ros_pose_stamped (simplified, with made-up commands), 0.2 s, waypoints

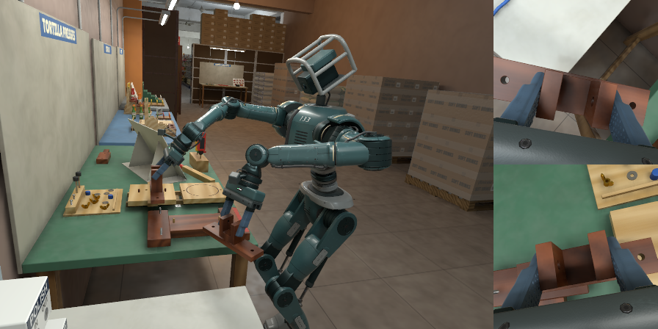R 684 -1 985, 64 0 -77, 0 -100 0, 62. L 497 423 970, 35 18 -92, 48 -88 1, 62. Base. Camera 719 1176 1387, -30 -91 -29, -95 29 8
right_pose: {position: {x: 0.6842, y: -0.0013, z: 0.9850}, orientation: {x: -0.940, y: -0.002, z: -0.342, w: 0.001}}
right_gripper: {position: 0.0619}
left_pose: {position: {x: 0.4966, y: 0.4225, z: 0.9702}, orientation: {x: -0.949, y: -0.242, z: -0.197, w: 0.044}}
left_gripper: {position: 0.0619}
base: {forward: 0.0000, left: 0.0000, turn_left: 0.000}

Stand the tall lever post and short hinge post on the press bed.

right_pose: {position: {x: 0.6835, y: -0.0014, z: 0.9862}, orientation: {x: -0.939, y: 0.001, z: -0.343, w: 0.006}}
right_gripper: {position: 0.0499}
left_pose: {position: {x: 0.4960, y: 0.4222, z: 0.9711}, orientation: {x: -0.949, y: -0.242, z: -0.197, w: 0.044}}
left_gripper: {position: 0.0499}
base: {forward: -0.0072, left: 0.0149, turn_left: 0.000}
